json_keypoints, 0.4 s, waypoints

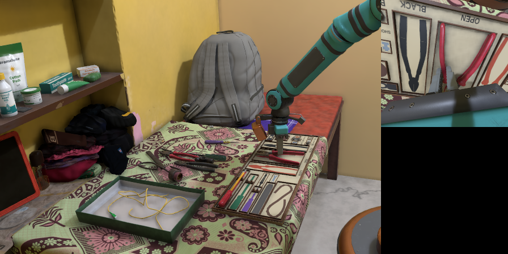R 304 -513 30, 0 0 -100, 27 96 0, 11. Base. Camera 931 830 725, -18 -91 -36, -97 23 -8
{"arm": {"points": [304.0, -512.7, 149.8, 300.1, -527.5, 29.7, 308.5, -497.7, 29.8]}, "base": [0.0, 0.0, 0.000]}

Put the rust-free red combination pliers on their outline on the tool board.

{"arm": {"points": [303.8, -512.5, 149.4, 297.8, -534.4, 29.3, 310.2, -490.2, 29.4]}, "base": [0.1, 0.0, 0.000]}
